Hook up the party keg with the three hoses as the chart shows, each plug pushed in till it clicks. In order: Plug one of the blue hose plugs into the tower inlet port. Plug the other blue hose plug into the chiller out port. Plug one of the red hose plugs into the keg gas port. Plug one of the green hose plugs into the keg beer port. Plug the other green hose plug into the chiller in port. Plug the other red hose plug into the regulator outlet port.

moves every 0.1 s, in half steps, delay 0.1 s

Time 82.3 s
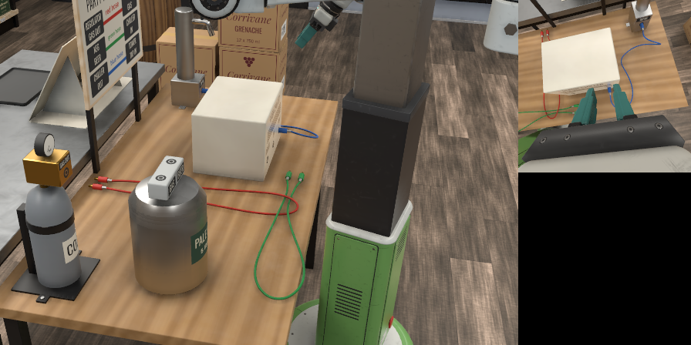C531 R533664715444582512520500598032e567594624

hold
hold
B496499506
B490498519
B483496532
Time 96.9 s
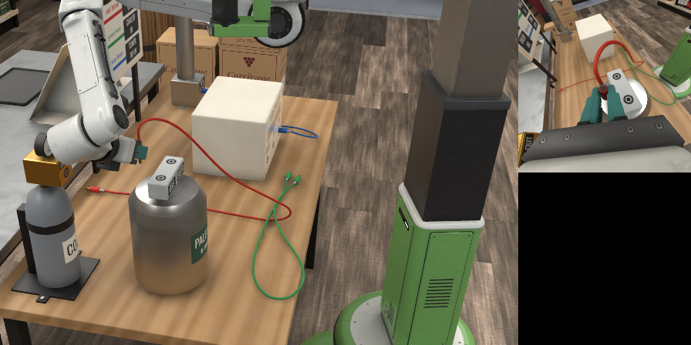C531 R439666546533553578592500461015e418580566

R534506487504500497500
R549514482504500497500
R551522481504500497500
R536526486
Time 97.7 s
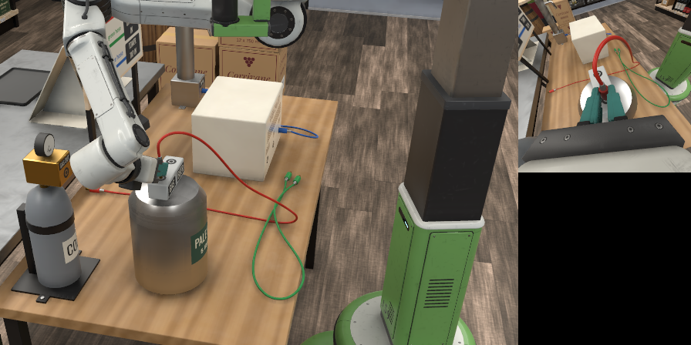C531 R450674542534550580592499461015e417588559

hold
R500502500
hold
hold
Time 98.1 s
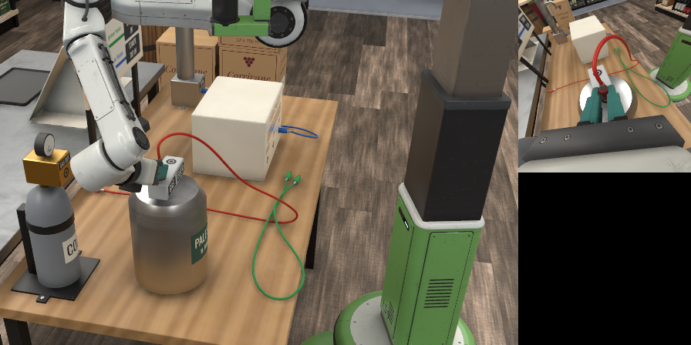C531 R450674542534550580592500461015e417588558

R500502500
R500508500
R500516500
R500524500
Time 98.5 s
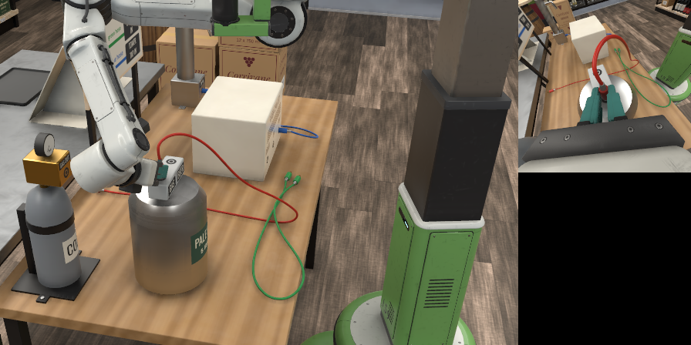C531 R450675542534549580592500461015e417589558

R500528500
R500522500
R500520500
R500512500
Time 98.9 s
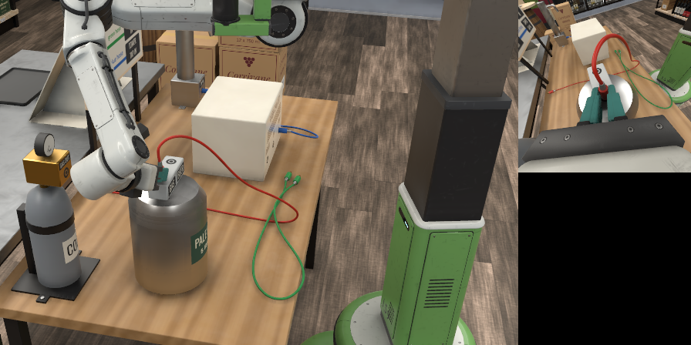C531 R450676542535547581592500461015e417591557

R500504498
R500498498
R500494498
R500492498
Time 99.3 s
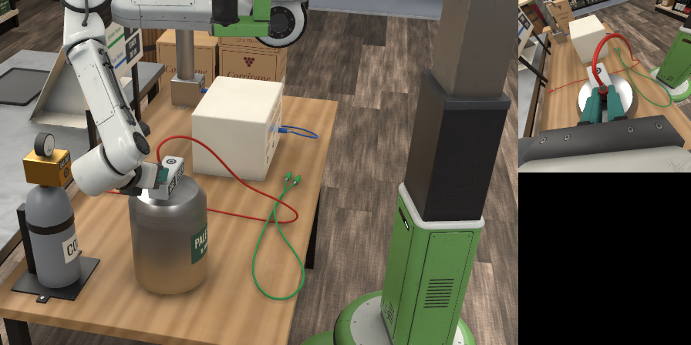C531 R450677542534550580592500461015e417590558

hold
hold
R500492498502500500517
hold
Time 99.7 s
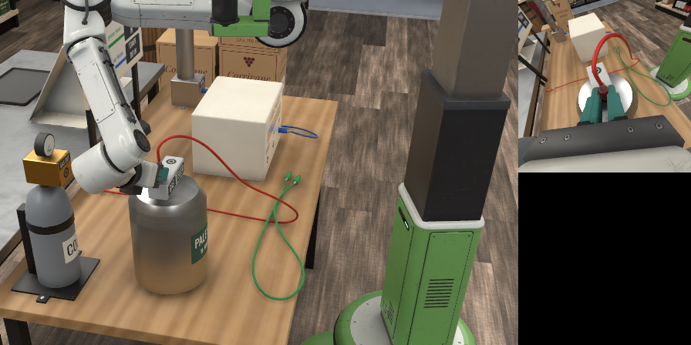C531 R450676542534550579592500461015e417590559

hold
hold
hold
hold
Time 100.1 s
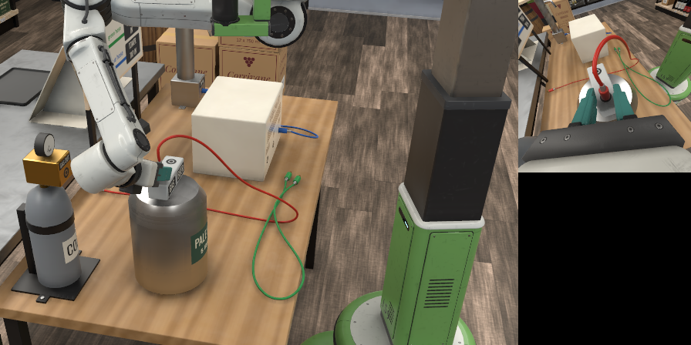C531 R450675542534550580592500461032e417589558

R500500500
R496498493
R494494483
R487488466
R479482449
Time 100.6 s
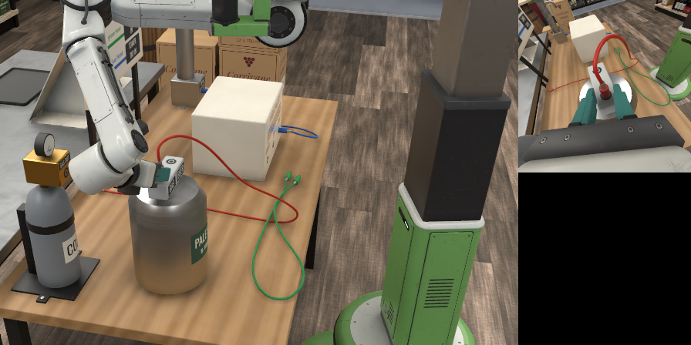C531 R449675540534550580592500461032e417590557

R473480440e507492458
R476482442
R482486455
R490490471
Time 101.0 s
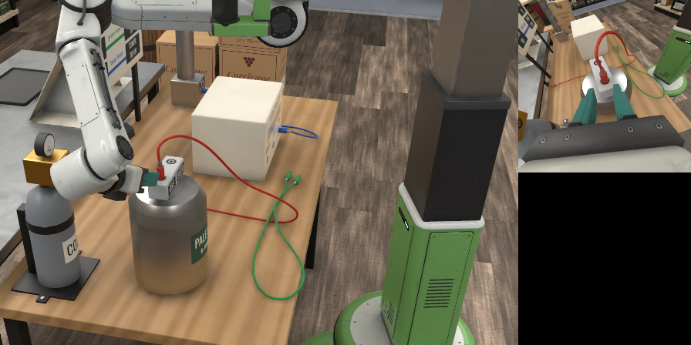C531 R444671529534550580592500461032e418589549

R493496487
R497498495
hold
hold
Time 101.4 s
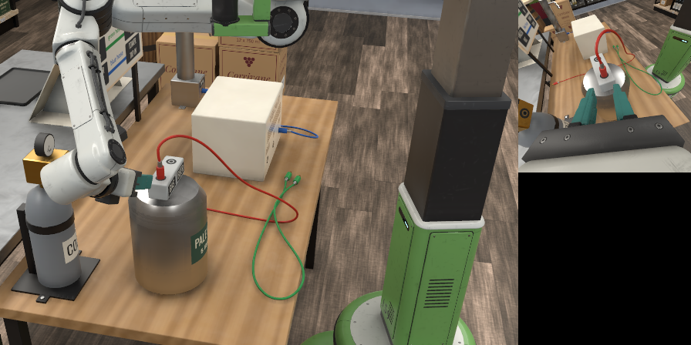C531 R442670525534550580592500461032e419589546

R511494502
R523486503
R546474507
R565464509e504468499
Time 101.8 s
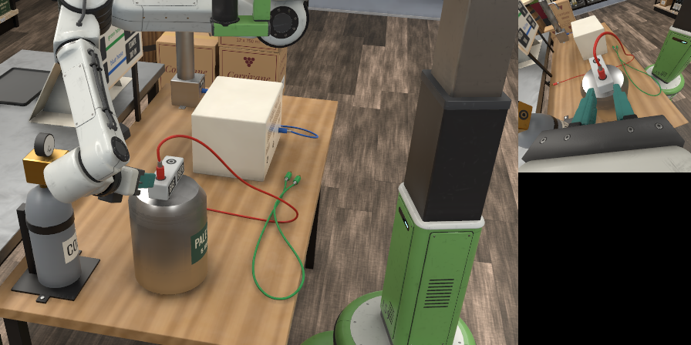C531 R445669525534550580592500461032e419588547

R577458508e506458499
R579456508e507462494
R573460509e507470494
R561466508e505474497
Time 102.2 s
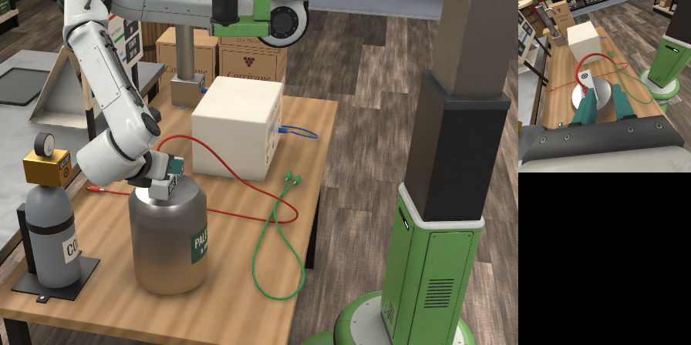C531 R460661527534550580592500461032e420581546

R542476506
R525484503
R513494501
hold
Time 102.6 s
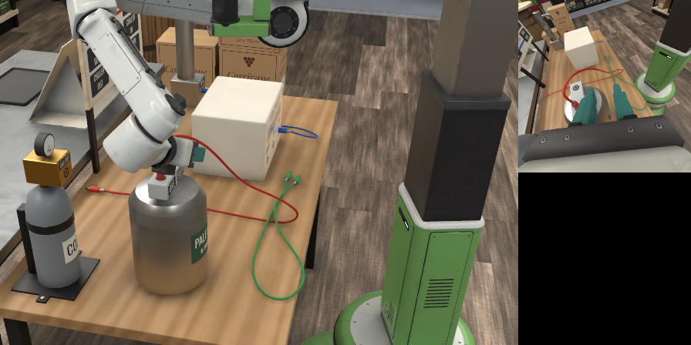C531 R469655528534550580592500461032e421577545

hold
hold
B498500498
B490502491
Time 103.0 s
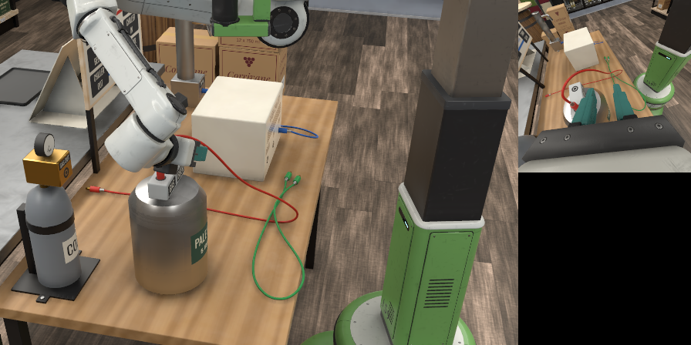C531 R470655528534550580592500461032e421577545

B480504482
B470506473
B461508464
B453510456
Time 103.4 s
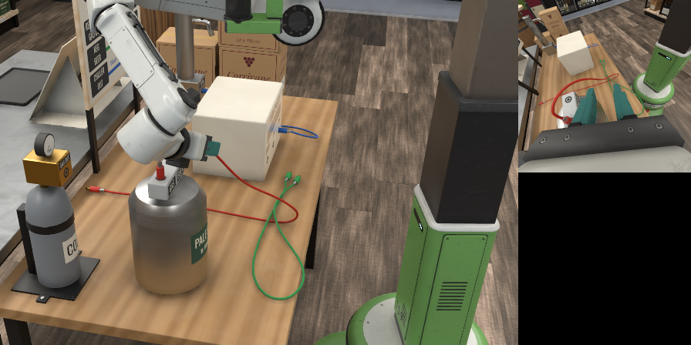C531 R478655535540550577589500454032e428577553

B446511450
R502498500 B442512446
B438514443
B436514441
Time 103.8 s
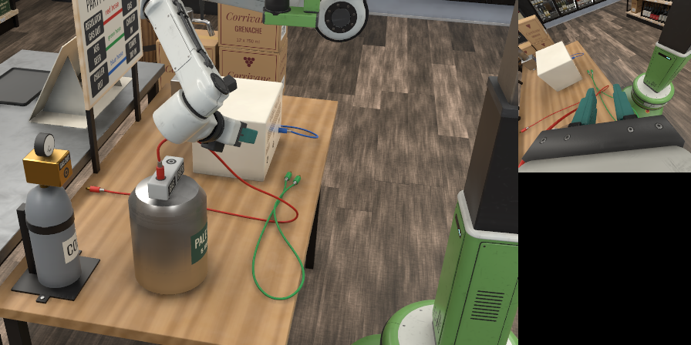C531 R498655550551550570581500441032e451577574

B437514442
B440513444
B444512448
B449511454
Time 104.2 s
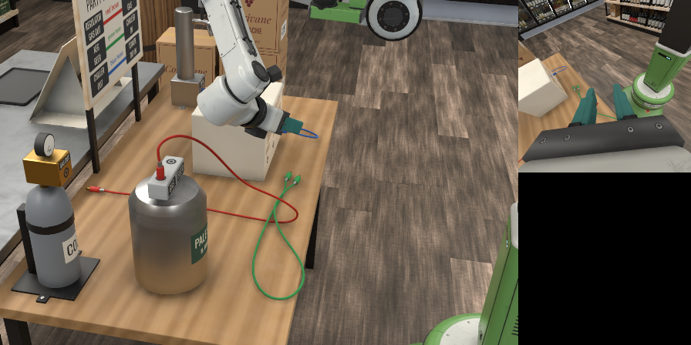C531 R523655562563550560569500428032e481577595

B456509460
B465507468
B475505477
B486503486
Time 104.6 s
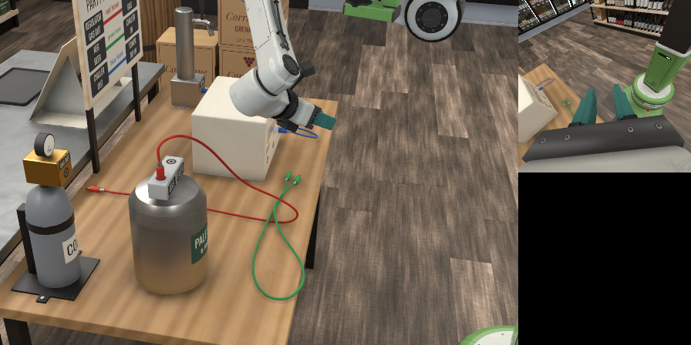C531 R540655567569550552560500420032e504577605

hold
hold
hold
hold
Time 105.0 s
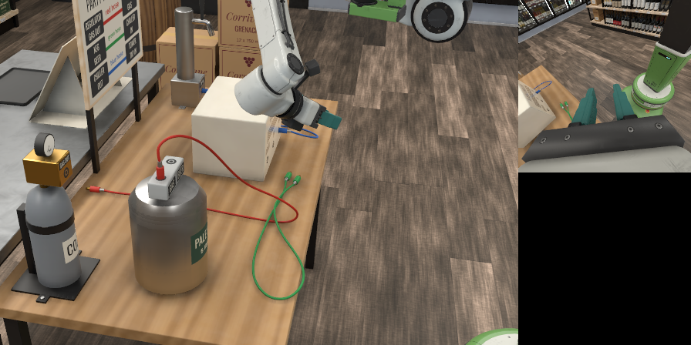C531 R542655567570550551559500419032e509577607

hold
R499510513498498500500 B500500500
R497522527498496502500
R498540549495492505500
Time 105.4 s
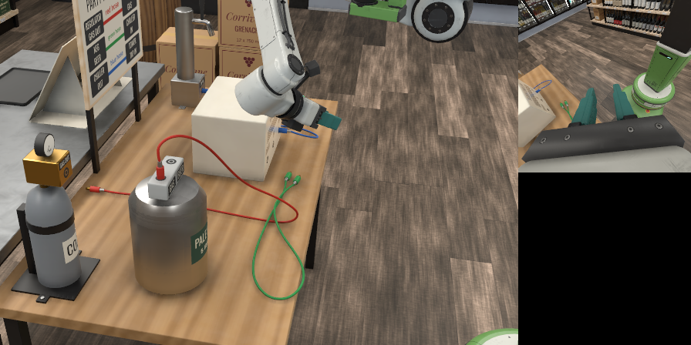C531 R542656569570550551560499420032e509577607

R494556569493490508500
R492566581492488510500
R493572585492488510500e520522555
R493572585492486510500
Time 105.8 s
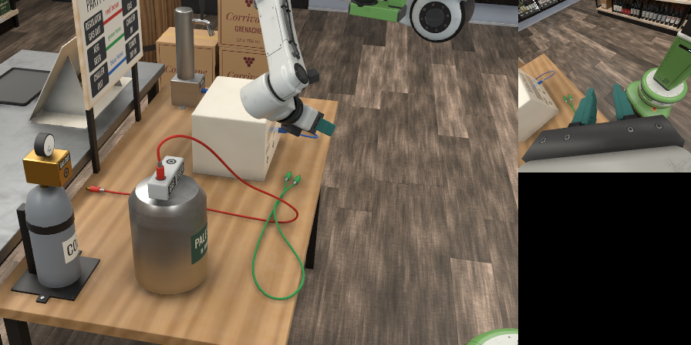C531 R540669584563556554566499424032e512582617

R491572586492486510500
R491572586492486510500
R492572588492486510500
R494570587490486510500e545540566
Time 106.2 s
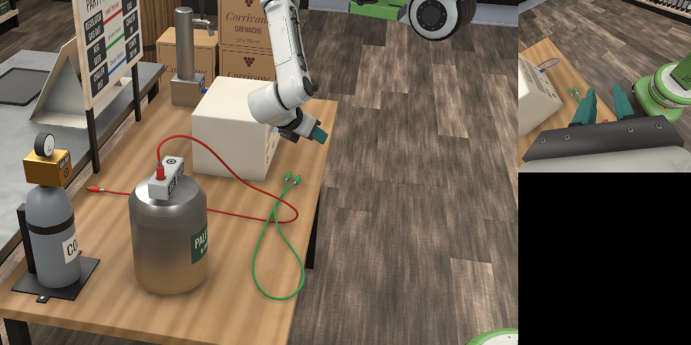C531 R539684602554563556573499431032e517587629

R492572588490486510500e557550578
R492572588491486508500
R491572586491486508500e580566581
R491572586490486510500e595574582
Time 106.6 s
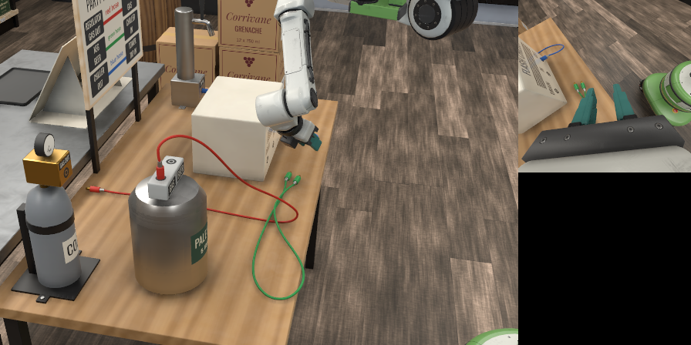C531 R537700621545569556579499439032e528596644

R492572588490488510500e603574574
R490572588491486508500e604572560
R492574588491486508500e611576550
R492570588491486508500e612574538
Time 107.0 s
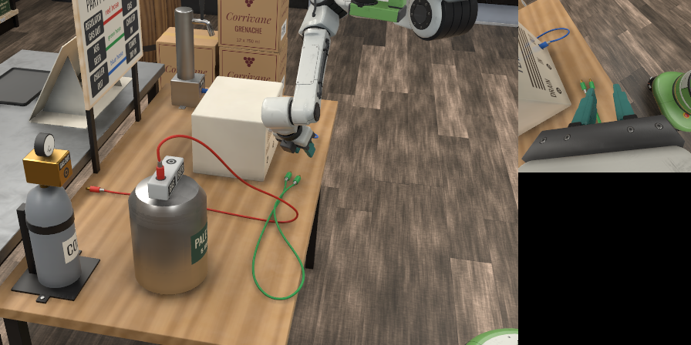C531 R536715639536576555584499446032e548612659

R493566583491486508500e605570525
R492558571491488506500e593562513
R493546557493492506500e577554504
R494530540497494505500e553538499
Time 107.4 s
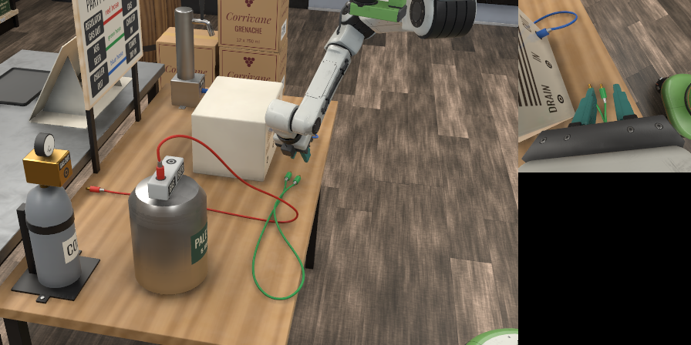C531 R534729655528581552589499454032e570627665

R497518525499496504500e532524497
R499508513e514510499
Re502504500
R500500502500500500500
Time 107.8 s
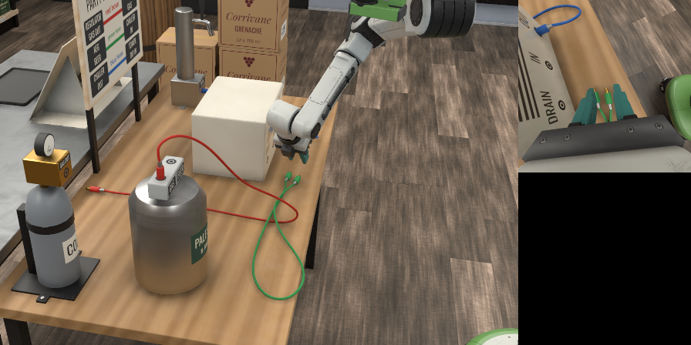C531 R534732660525582552590500456032e577633664

hold
hold
R499512496500498500500e509522492
R500528492500496500500e523546483
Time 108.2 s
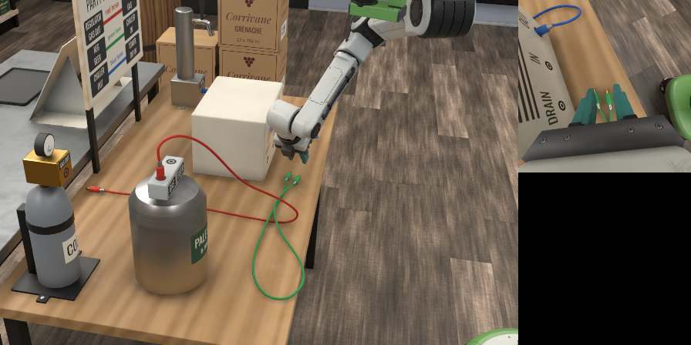C531 R534732660525582552590500456032e578633665

R502548489500492500500e529564473
R501560487500490500500e529574463
R502560489e525566462
R501548494500496502500e512546471
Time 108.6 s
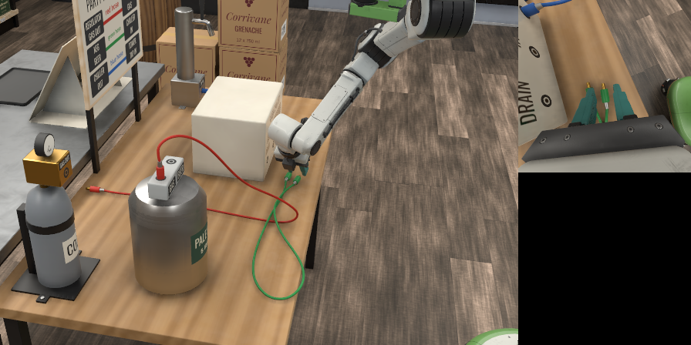C531 R534743657523582552592499461032e583645659

R502532498e508528482
R502520498e507522486
R500508500500500500500e505512493
hold
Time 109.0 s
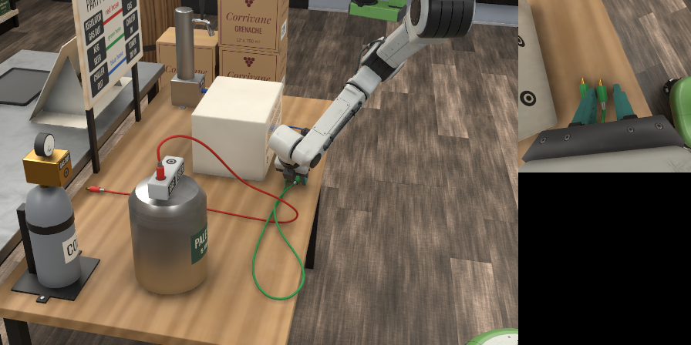C531 R534750657522582553592500462032e585652654

hold
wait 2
R500500498500500500468
hold
hold
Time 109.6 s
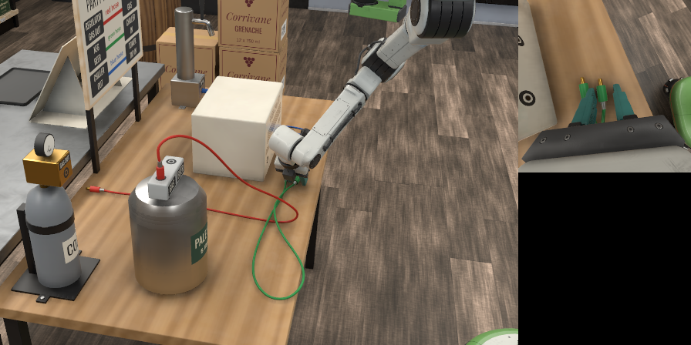C531 R534750657522582553592500462032e585653654

hold
hold
hold
R500492500
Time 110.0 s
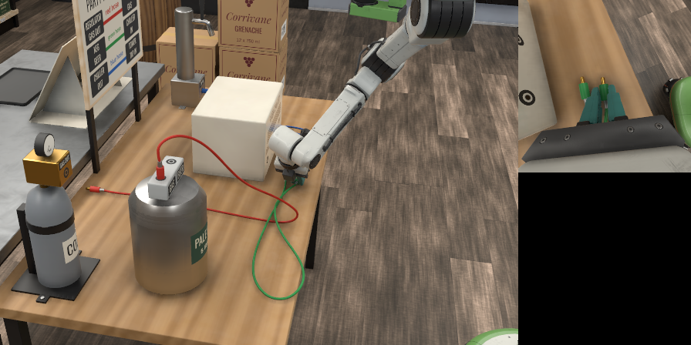C531 R534750657522582553592500462016e585653654

R500476500
R495456495498498500500
R486434482492496502500
R473424467485494505500
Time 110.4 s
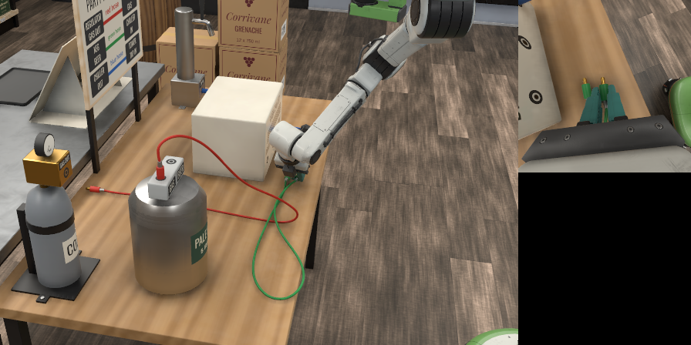C531 R534745656521582552593500462015e586651656

R459428449477490507500
R448434437471488508500
R443438430469486509500
R442440428467486509500
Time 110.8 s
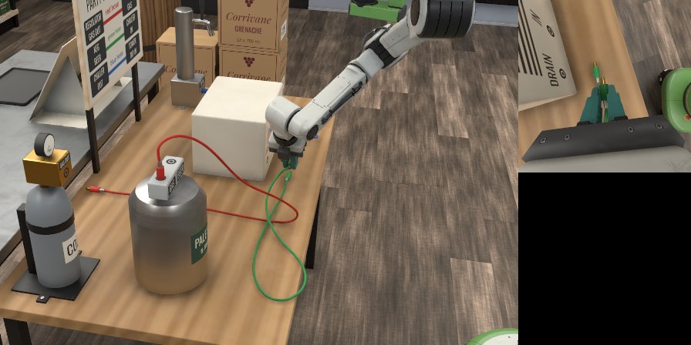C531 R526730646514590540595499469015e587645660

R440440427467486507500
R440440427467486507500
R440440427467486507500
R440440429467486507500
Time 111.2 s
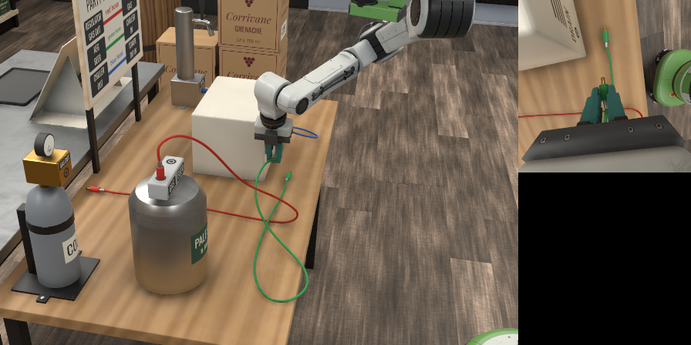C531 R513717631506598519598498479015e583642661

R440440429466486505500
R440440427464486503500
R440442427464486503500e451490492
R440442429466486503500
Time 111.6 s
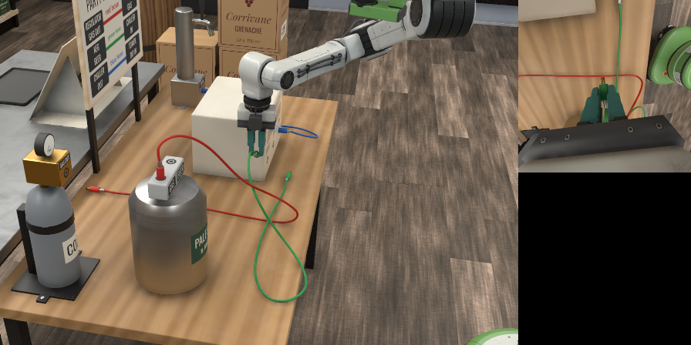C531 R500704616501600494599498490015e575641660

R440440429466486503500
R440440427465486501500
R440442427465486501500
R440442427465486499500
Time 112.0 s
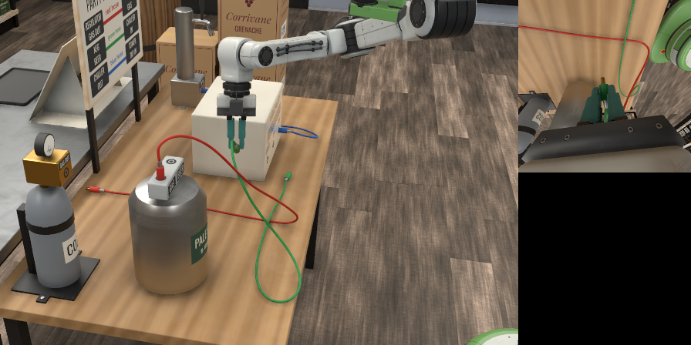C531 R487692600502595470600499501015e563639657

R440442429465486497500e432486469
R438442429467486497500
R438442429467486497500
R440442427466486495500
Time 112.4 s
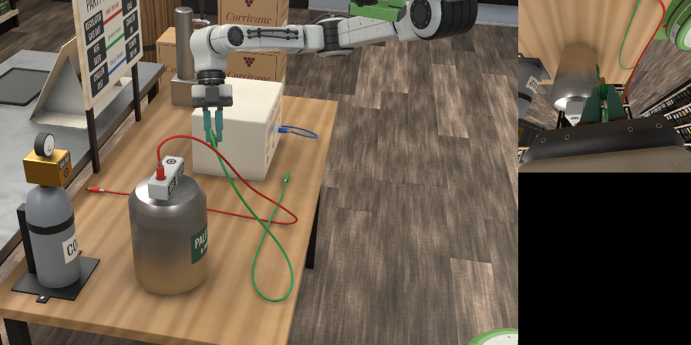C531 R474680585508585448599498512015e548637650

R440442427466486495500
R440444429466486495500e426478440
R443450432468488494500e430474437
R454468444474490495500
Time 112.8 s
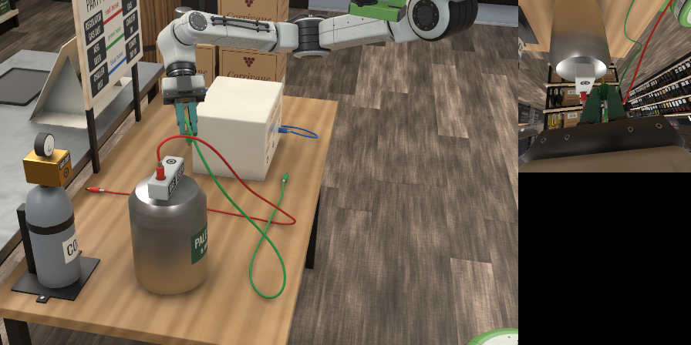C531 R461668570517569430597499523015e532633638

R467490458481492498500
R481508475487496499500
R492514489
R498512498
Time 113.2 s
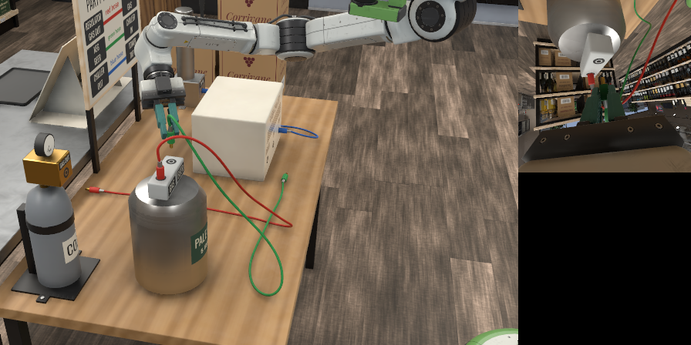C531 R453664560524558422596500529015e523631627

R500506500
hold
hold
hold
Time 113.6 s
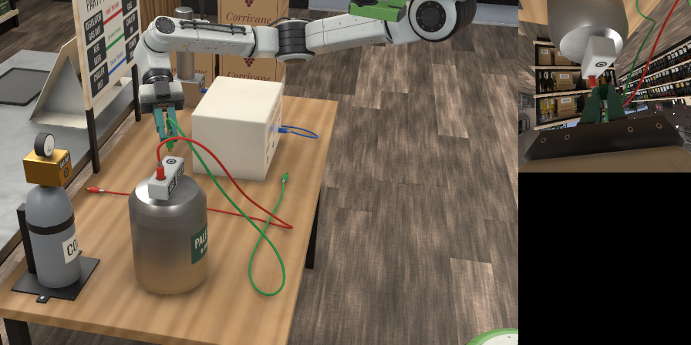C531 R453666560524557422596500529015e523632626

hold
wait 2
R500500500
R500510500498500500500
R502522502
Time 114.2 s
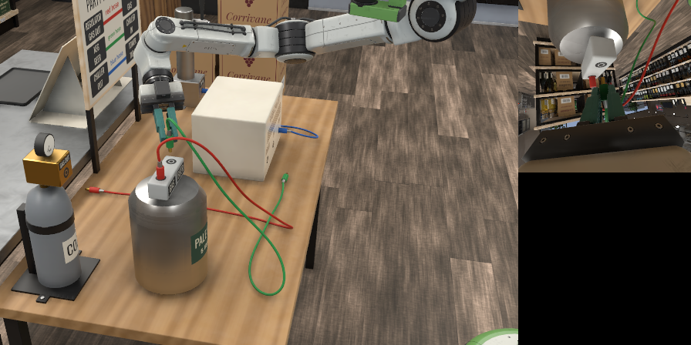C531 R453666560524557422596500529015e523632626

R502528502498500498500
R502530500498500498500
R502524500498500500500
R500516500
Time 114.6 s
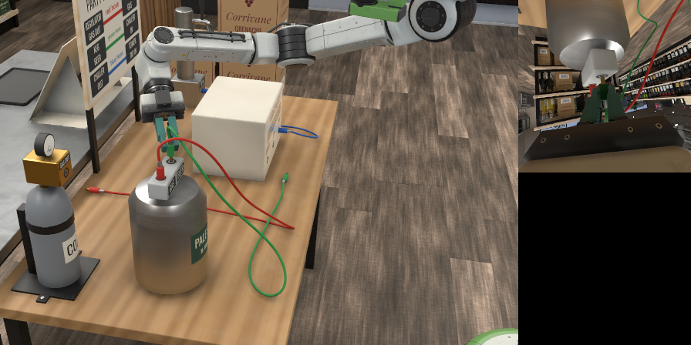C531 R453673560524556421596500529015e523635625

R500508500
R500506500
hold
hold
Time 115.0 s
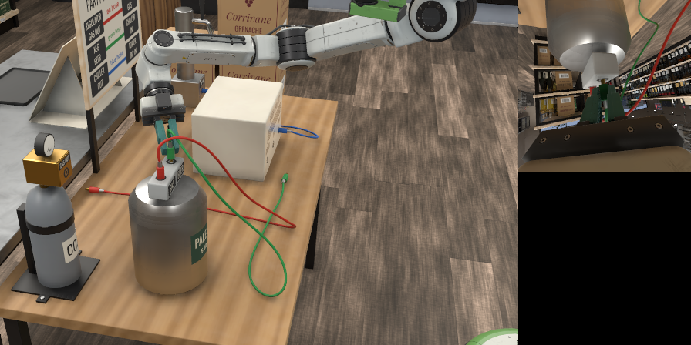C531 R453673560524555420596501529015e523636624

R500514500
R500522500
R500526500
R500530500e499504496
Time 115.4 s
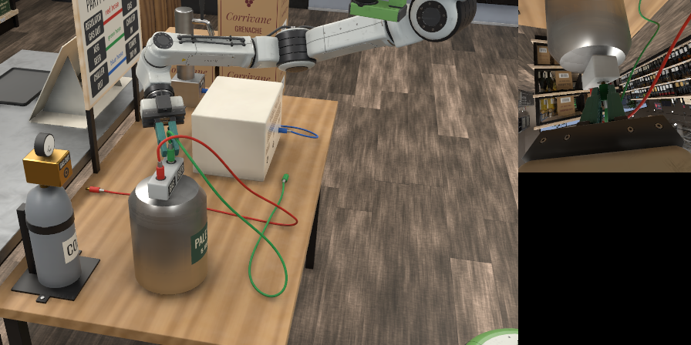C531 R453675560524555420596501529015e523636623

R500528500
hold
R500514500
R500506500
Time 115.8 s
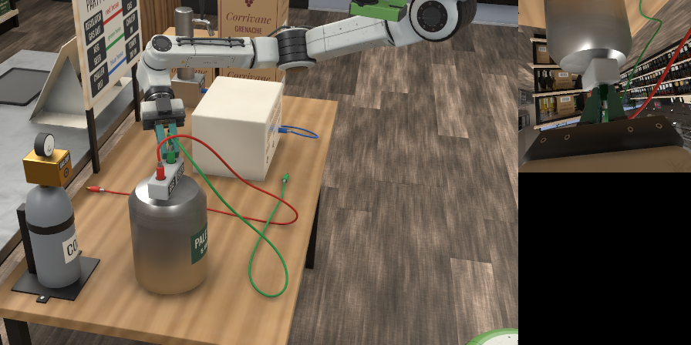C531 R453676560524554419596501529015e523636623

R500500502
R500496502
R500494502
hold
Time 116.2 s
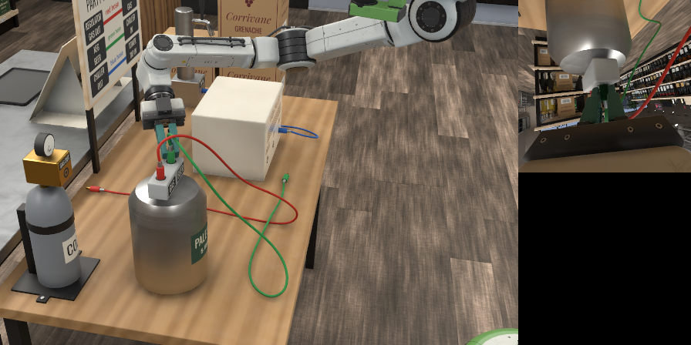C531 R453676560524556420596501529015e524636624

hold
R500494502500500500517
hold
hold
hold
